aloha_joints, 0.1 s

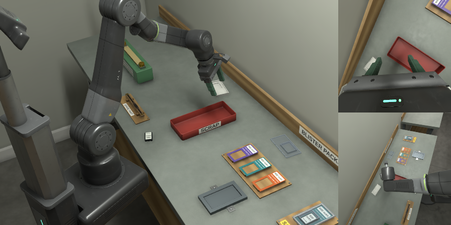R joints 2 34 88 -12 44 82, 594 -119 156, 23 -16 -96, -95 -25 -19, 75. Torso joints 492. Camera -611 -1081 1202, 55 58 -60, 67 -74 -9
[0.042, 0.597, 1.544, -0.214, 0.769, 1.425, 0.68, 0.492]

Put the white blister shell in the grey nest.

[0.000, 0.693, 1.425, -0.162, 0.805, 1.606, 0.68, 0.492]
